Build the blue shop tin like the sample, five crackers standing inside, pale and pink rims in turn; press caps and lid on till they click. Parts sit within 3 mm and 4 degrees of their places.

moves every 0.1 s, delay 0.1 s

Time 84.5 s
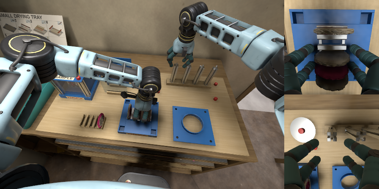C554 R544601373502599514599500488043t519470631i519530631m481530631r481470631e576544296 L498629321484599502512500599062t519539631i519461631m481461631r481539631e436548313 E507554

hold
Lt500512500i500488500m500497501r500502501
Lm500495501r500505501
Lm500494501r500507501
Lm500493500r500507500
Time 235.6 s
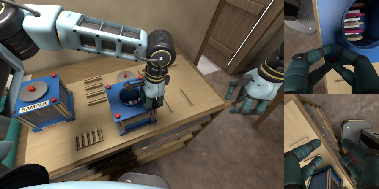C554 R577586306500600500487500401036t518474631i519526631m481526631r481474631e625542249 L508598315494600499472499596000t519506631i519493631m481495630r481509630e436529311 E507554

L484477536
L477482551t500499499
L472491562
L471497568i500503498
L474504562
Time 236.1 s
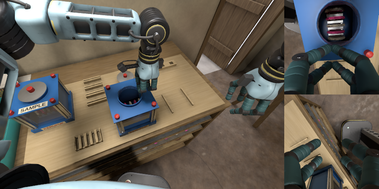C554 R576586305500600500487500401036t518474631i519526631m481526631r481474631e625541247 L502591329492600497472500596000t519507630i519493631m481495631r481508631e433528310 E507554

L480512548
L487518529
L492520514
L496520504
L497519501e502506502
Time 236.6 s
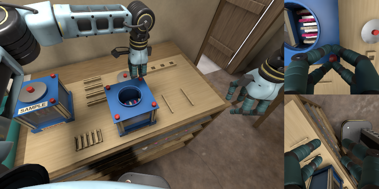C554 R577586305500600500487500401036t518474631i519526631m481526631r481474631e625541247 L495596347492600497472501596000t519506630i519493630m481495631r481508631e433533311 E507554

L498517499t500497499m500505498
Li500504499r500495498
L497516500
hold
hold
